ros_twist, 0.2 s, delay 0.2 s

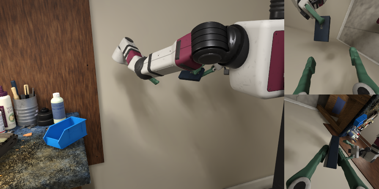R 505 -11 202, 35 75 -57, -28 66 70, 18. L 586 166 211, 0 -88 -48, -56 40 -73, 97. Camera -473 587 421, 92 -29 -27, -31 -95 -4

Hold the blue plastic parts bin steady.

right_twist: {linear: {x: 0.046, y: 0.053, z: 0.007}, angular: {x: 0.22, y: 0.52, z: -0.38}}
right_gripper: {position: 0.013}
left_twist: {linear: {x: -0.037, y: 0.195, z: -0.027}, angular: {x: 0.10, y: 0.36, z: 0.58}}
left_gripper: {position: 0.065}
